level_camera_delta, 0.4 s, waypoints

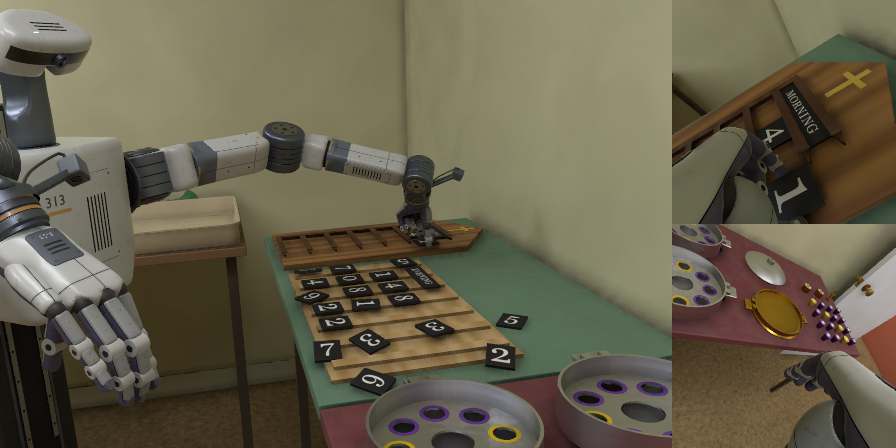R -234 265 543, 0 100 0, 90 0 -43, 96, tips 15 -12 123, 21 106 124, 4 106 125, -13 107 122, -28 104 102. L 203 457 1581, 16 99 4, 19 0 -98, 27, tips 15 -18 124, 15 -75 125, 6 -45 65, -10 -42 57, -22 -41 52. Base. Camera 488, -1 25 97, 100 5 0

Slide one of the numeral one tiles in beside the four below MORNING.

R500500500 L499498510506500501507t500506500i500494500m500500500r500501500l501501501 B500500500
